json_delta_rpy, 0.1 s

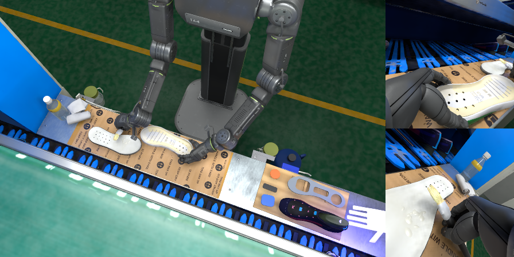R 450 -298 13, 1 -8 -100, 7 -99 8, 0, tips 14 32 103, 20 46 105, 6 41 104, -10 42 101, -24 45 91. L 449 3 26, -14 -75 -65, -98 18 -1, 70, tips 13 2 104, 18 -80 106, 4 -81 105, -11 -80 102, -23 -79 90. Base. Camera 781 188 1252, -33 -14 -93, -34 94 -2

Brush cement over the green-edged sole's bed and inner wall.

{"right": {"grip": 0.42, "thumb": {"thumb_x": -0.4, "thumb_y": -7.9, "thumb_z": -1.0}, "index": {"index_x": 0.0, "index_y": 4.3, "index_z": -0.1}, "middle": {"middle_x": -0.6, "middle_y": 4.8, "middle_z": -0.7}, "ring": {"ring_x": -1.0, "ring_y": 3.0, "ring_z": 0.0}, "little": {"little_x": 0.7, "little_y": 3.9, "little_z": 0.0}}, "left": {"grip": 0.69, "ring": {"ring_x": 1.2, "ring_y": 1.1, "ring_z": 0.8}}}
